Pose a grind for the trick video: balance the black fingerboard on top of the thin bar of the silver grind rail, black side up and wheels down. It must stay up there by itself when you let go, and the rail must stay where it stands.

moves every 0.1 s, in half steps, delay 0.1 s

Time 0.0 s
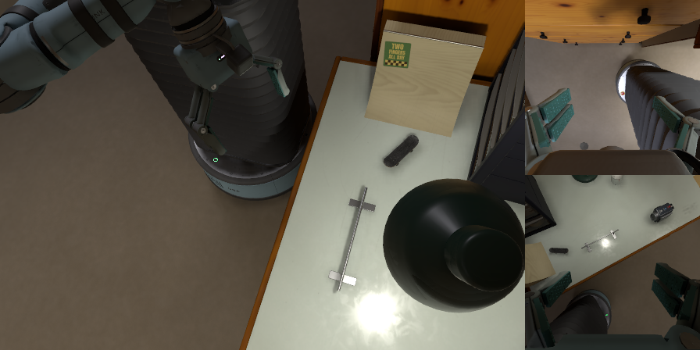C565 R474636330525590464426494433120e404595331 L516670501500600500468500405120e506564535

hold
R503504500
R510512500500498497500
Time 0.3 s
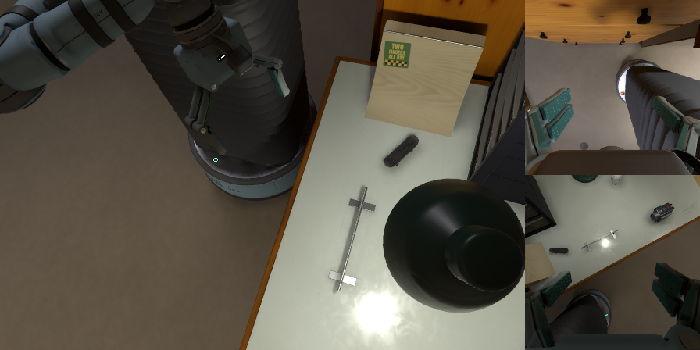C565 R474637330525590464426494433120e404594331 L516670501500600500468500405120e506564535

R522528503504496495500
R538544507507494490500e525584484
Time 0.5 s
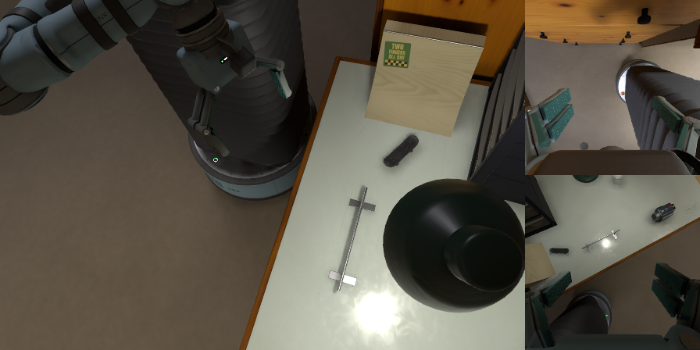C565 R476639331527590466427496432120e405598330 L516670501500600500468500405120e506564535

R546554508506492488500e545636484
R554558512508492487500e557654492
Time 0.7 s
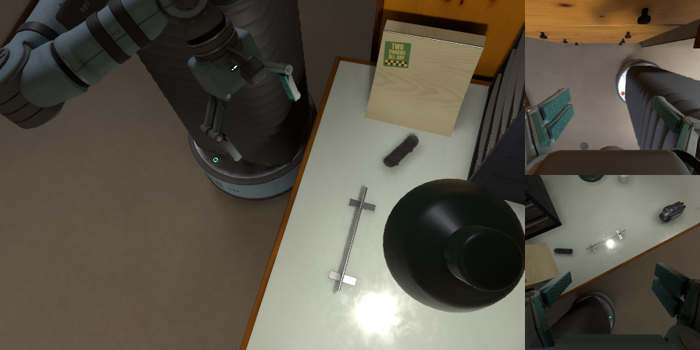C565 R481644331532590469428501430120e409611328 L516670501500600500468500405120e506564535

R552556513506496488500
R554558515503498488500
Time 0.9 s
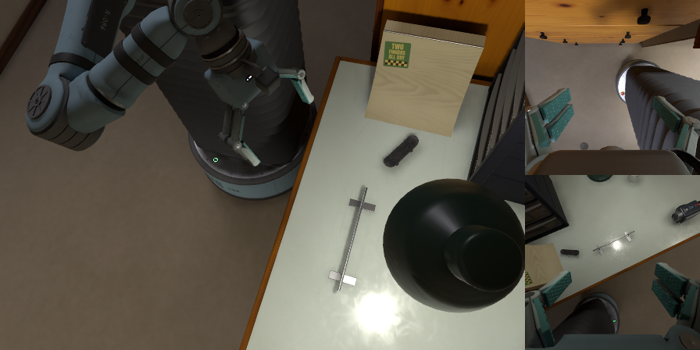C565 R486650332536589472430506429120e415625329 L516670501500600500468500405120e506564535

R552554516502498489500
R553556518502498489500
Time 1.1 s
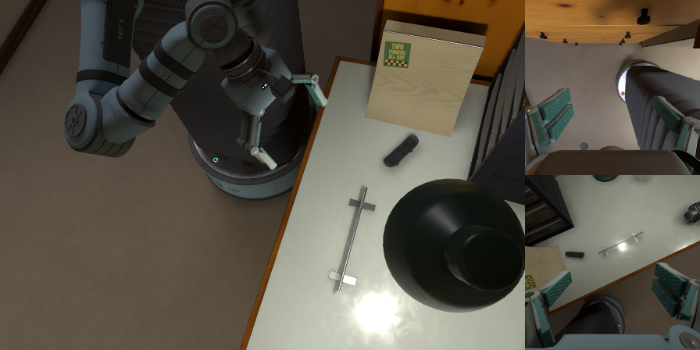C565 R492656334540588473431509428120e420637332 L516670501500600500468500405120e506564535

R552556516500498490500
R552556516500500493500
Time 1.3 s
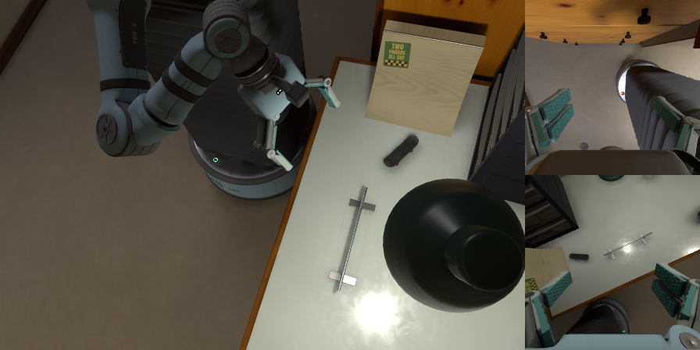C565 R498663336543586475432513428120e425647337 L516670501500600500468500405120e506564535

R555558516498502494500
R556556518498502494500
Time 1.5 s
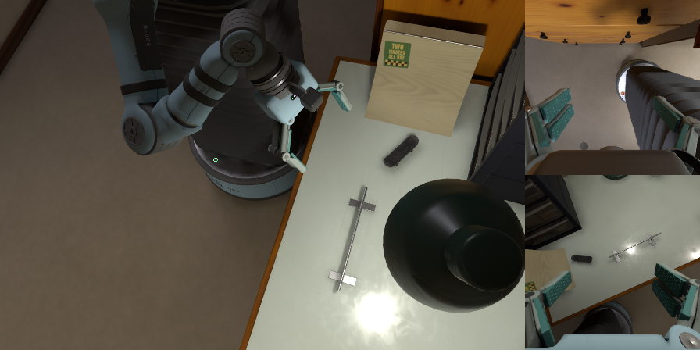C565 R504669337544586474432514428120e431657344 L516670501500600500468500405120e506564535

R557558520496504495500
R558560521
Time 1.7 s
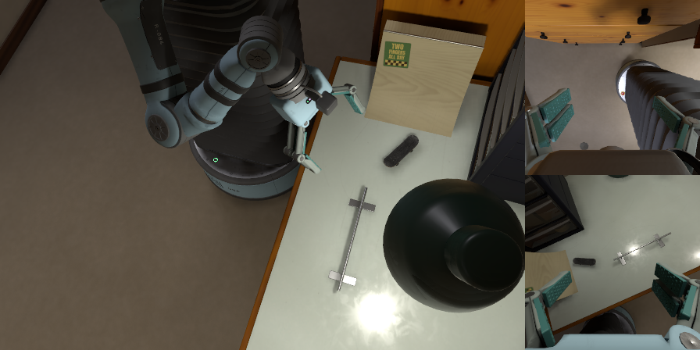C565 R508674339545585474432514428120e437664353 L516670501500600500468500405120e506564535

R562564526494506499500
R566566528494506502500
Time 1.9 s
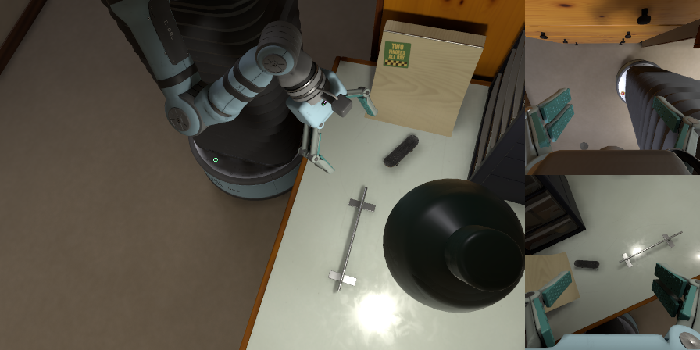C565 R516682342544585472430513430120e443670363 L516670501500600500468500405120e506564535

R570568527491508504500
R573572528489508506500
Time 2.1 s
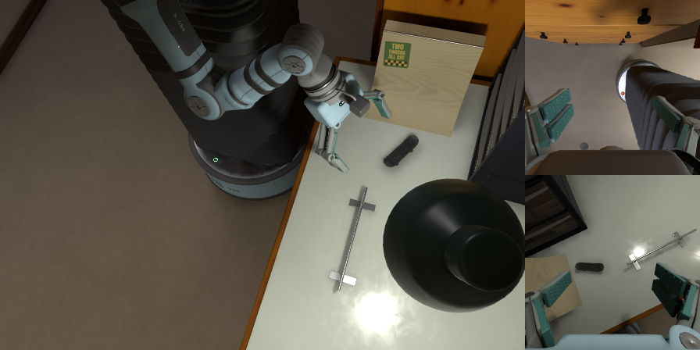C565 R522687343542585469429511431120e450673373 L516670501500600500468500405120e506564535

R576572531489508506500
R572568529489506506500
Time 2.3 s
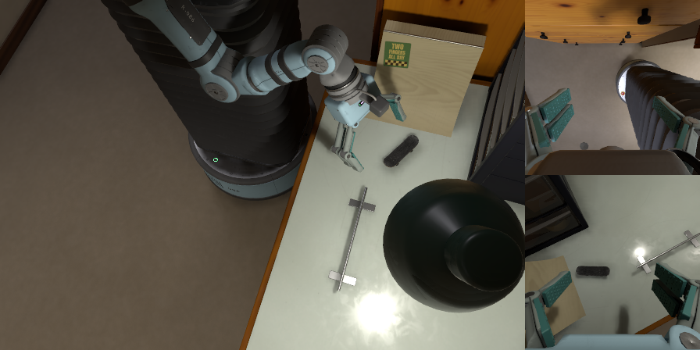C565 R529695346539586466426506433120e456673383 L516670501500600500468500405120e506564535

R562558526491504504500
R547544522491502502500
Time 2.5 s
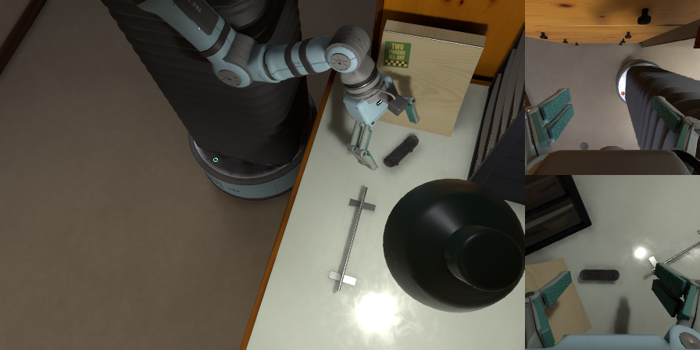C565 R536702349536585462425502434120e462672389 L516670501500600500468500405120e506564535

R532532519
R521520512496500498500
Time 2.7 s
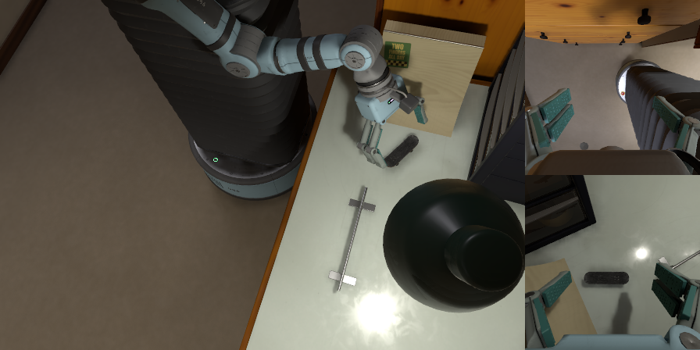C565 R540706351535585460425500434120e464671392 L516670501500600500468500405120e506564535

R509510506
hold
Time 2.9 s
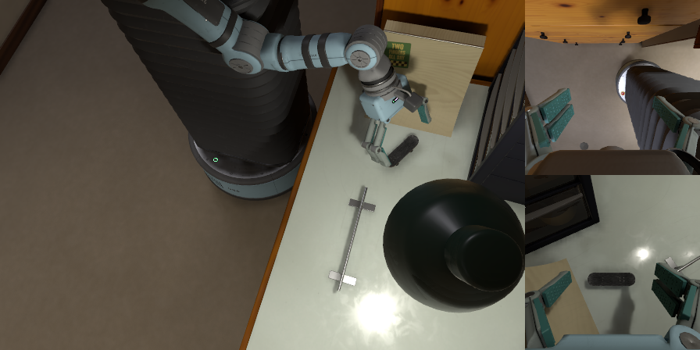C565 R541706352535584459425500434120e465671393 L516670501500600500468500405120e506564535

R500500500500500500500
hold
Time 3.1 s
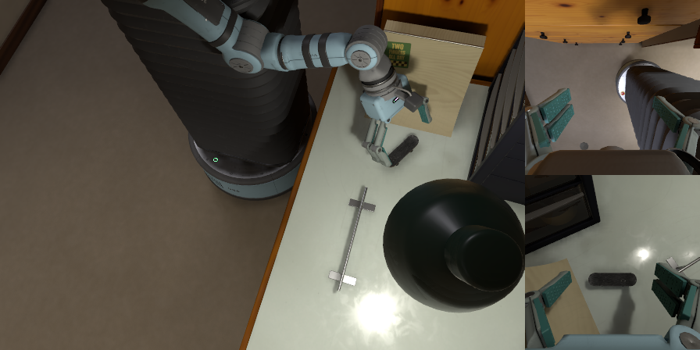C565 R541706352535584459425500434120e465671393 L516670501500600500468500405120e506564535

hold
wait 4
R497508502
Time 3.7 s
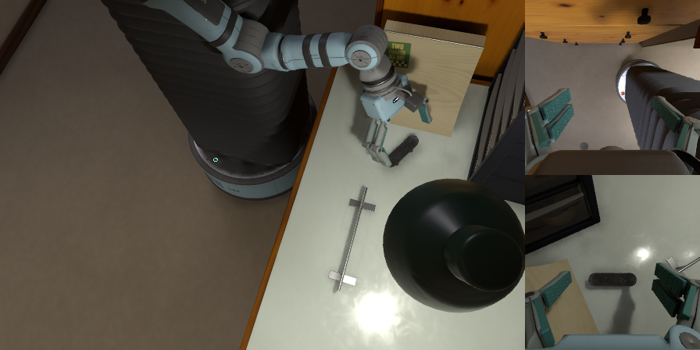C565 R541706352535584460425500434120e465670393 L516670501500600500468500405120e506564535

R496518505
R496532505
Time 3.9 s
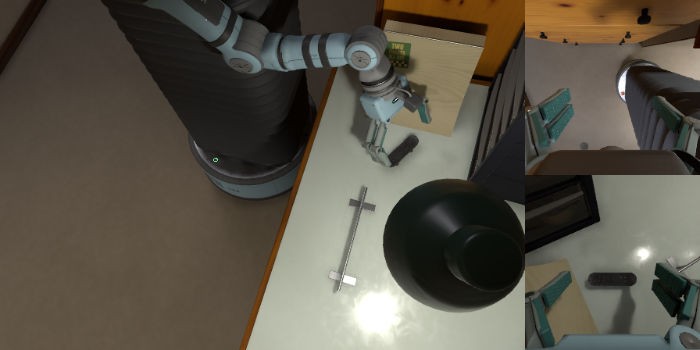C565 R541708352535584459425500434120e464671393 L516670501500600500468500405120e506564535

R497540502
R497540502
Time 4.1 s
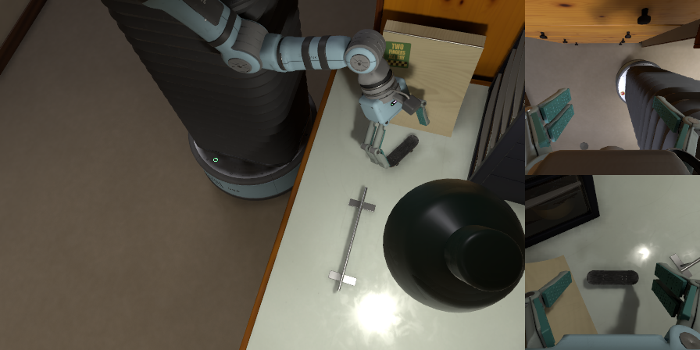C565 R541712352535584459425500434120e463671393 L516670501500600500468500405120e506564535

R498532501
R498522501
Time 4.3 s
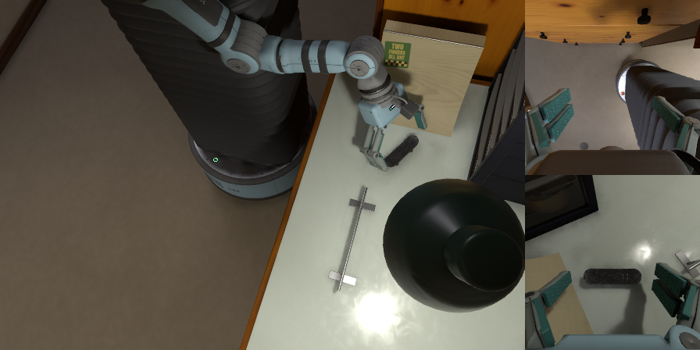C565 R541717352535584459425500434120e463672393 L516670501500600500468500405120e506564535

R500512500
hold
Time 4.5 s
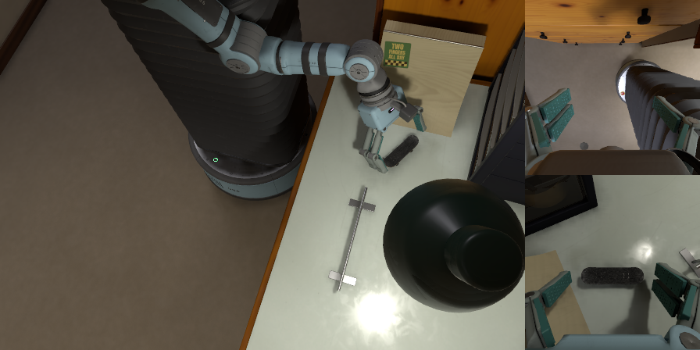C565 R541717352535584459425500434120e463672393 L516670501500600500468500405120e506564535

hold
hold
R498500501500500500486
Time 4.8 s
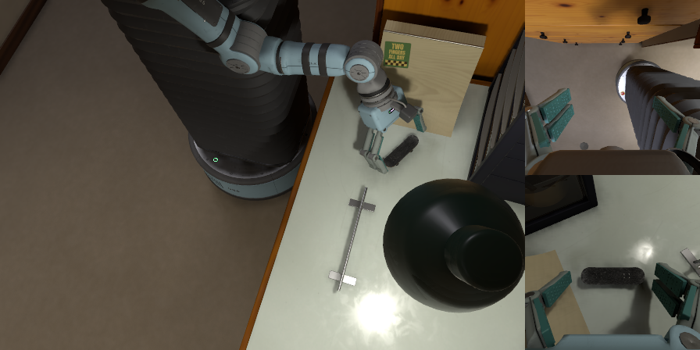C565 R541718352535584459425500434120e463672393 L516670501500600500468500405120e506564535

hold
R500500500
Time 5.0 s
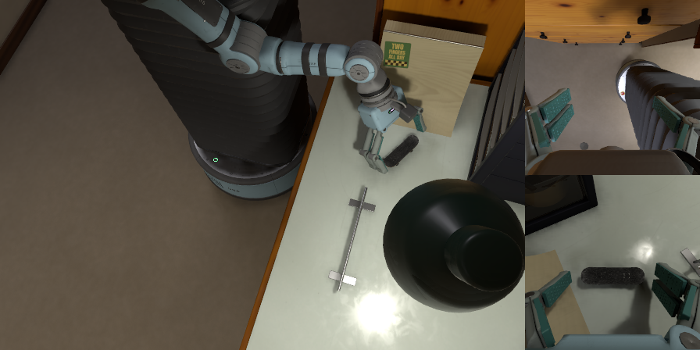C565 R540718353535584459425500434116e463672394 L516670501500600500468500405120e506564535

hold
R499500498500500500486
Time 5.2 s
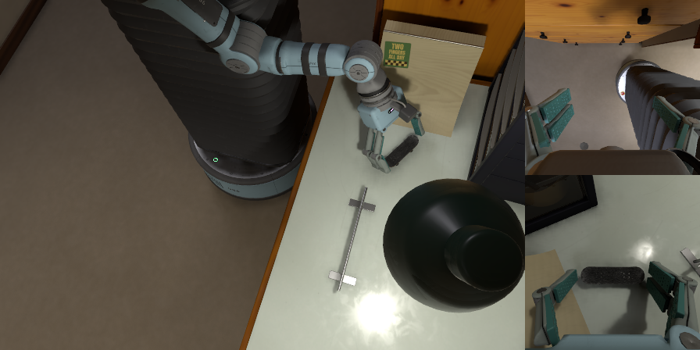C565 R541718352535584459425500434106e463672393 L516670501500600500468500405120e506564535

hold
hold
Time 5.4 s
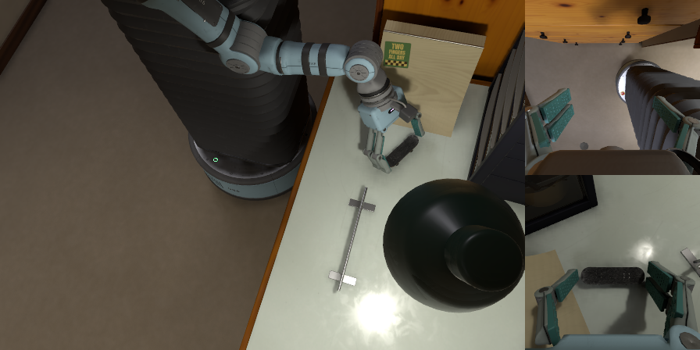C565 R540718352535584459425500434094e463672393 L516670501500600500468500405120e506564535

hold
hold
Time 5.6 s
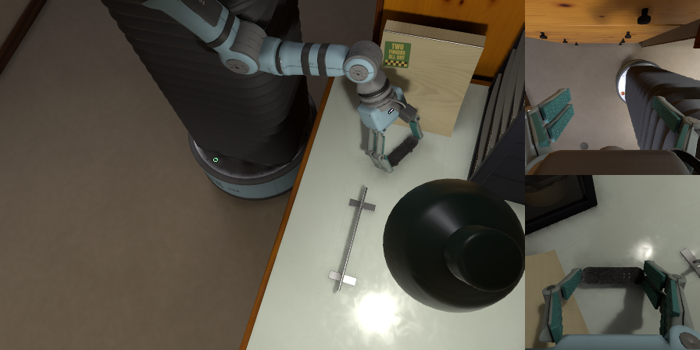C565 R540718352535584459425500434094e463672393 L516670501500600500468500405120e506564535

hold
hold
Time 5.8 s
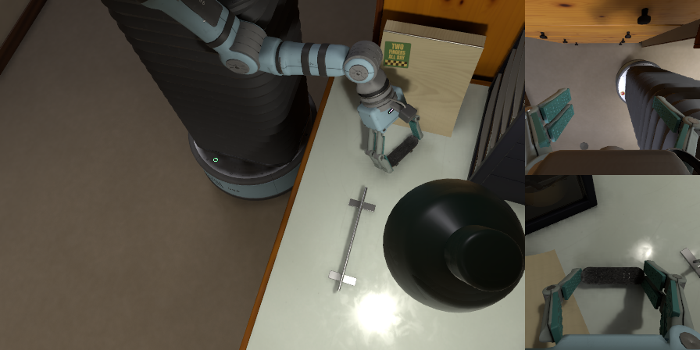C565 R540718352535584459425500434094e463672393 L516670501500600500468500405120e506564535

R500486500
R499466498
R496438491500508500500
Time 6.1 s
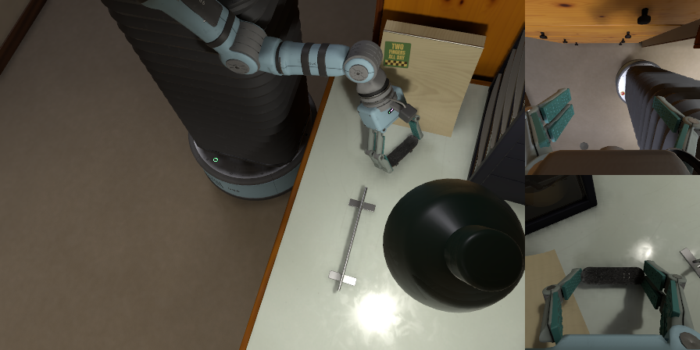C565 R540714352535584460425500434094e463672393 L516670501500600500468500405120e506564535

R489424478500518500500
R477428460500534500500
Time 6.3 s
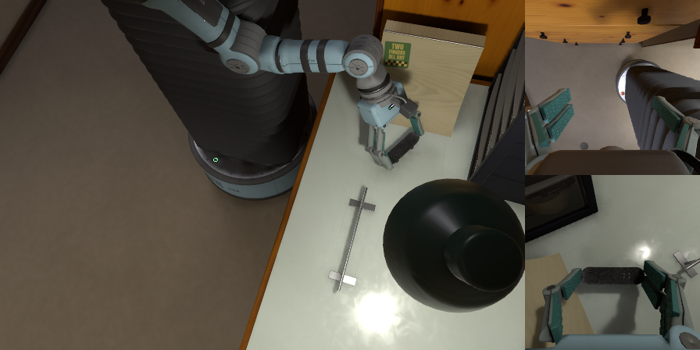C565 R540709351534584458423500437094e464671393 L516670501500600500468500405120e506564535

R467448442500548500500
R455464424500556500500
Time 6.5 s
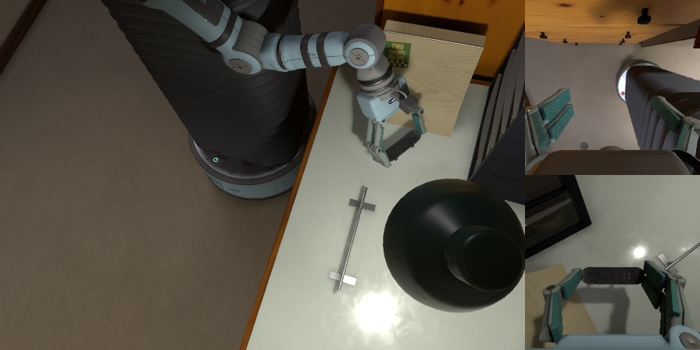C565 R537702347529584454415501447094e466670390 L516670501500600500468500405120e506564535

R447476412498556501500
R442484403498556501500
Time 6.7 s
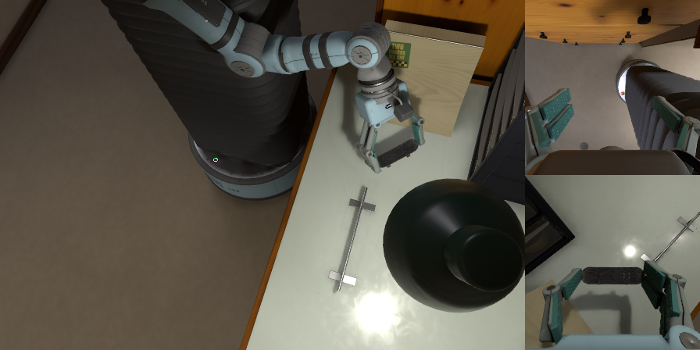C565 R532699339520584450406501465094e466668385 L516670501500600500468500405120e506564535

R441490402500554503500
R439496403500556500500
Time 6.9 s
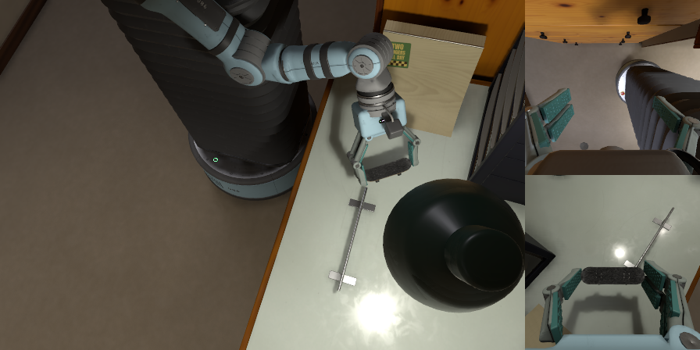C565 R526698329509584447401501483094e467665378 L516670501500600500468500405120e506564535

R441502409500556500500
R449510418498556501500
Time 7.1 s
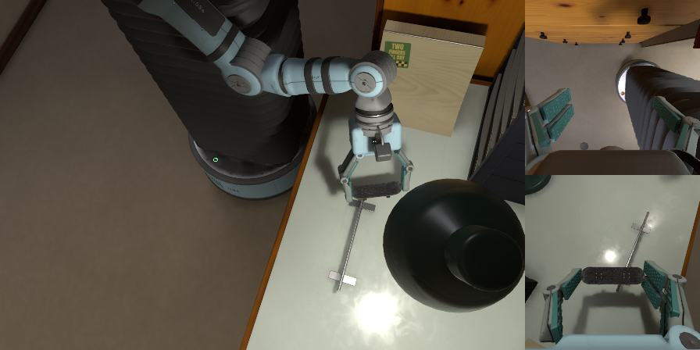C565 R520698319499585447400501503094e467662371 L516670501500600500468500405120e506564535

R457518430498552501500
R470532450498534501500
